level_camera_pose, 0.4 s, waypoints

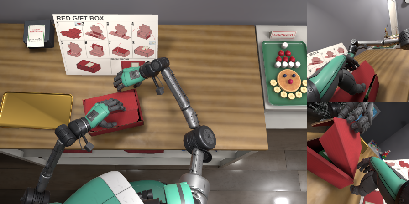R -108 1244 475, -22 97 4, -95 -21 -24, 56, tips 15 11 125, 22 82 125, 4 82 125, -13 83 121, -27 85 109. L -133 1154 319, 59 80 15, -45 47 -75, 56, tips 15 -11 124, 21 -82 126, 4 -82 125, -12 -83 121, -28 -85 109. Base. Camera 2164, 0 95 31, 100 0 0
R473811369478597504405479476056t500500500i500500500m500500500r500500500l500500500 L467788330559580515455547425056t500500500i500500500m500500500r500500500l500500500 B500500500

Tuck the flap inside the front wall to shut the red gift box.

R473811368478597504405479477056 L466792333557580518452550428055t499499501i500501499m500500501
